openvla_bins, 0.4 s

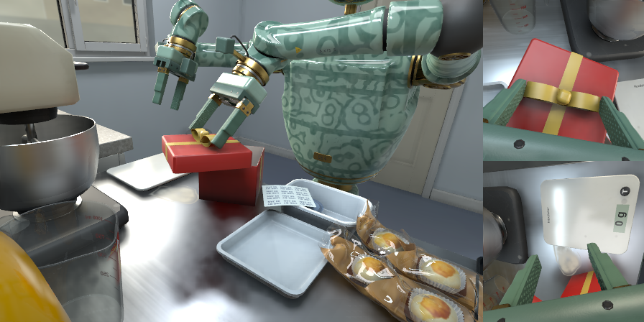R -188 -148 716, -29 95 9, 39 3 92, 60. L -64 -52 529, -59 81 -6, -52 -32 79, 92. Camera 327, 3 -93 -37

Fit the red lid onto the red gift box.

128 128 128 128 128 128 139 147 116 163 120 178 150 210
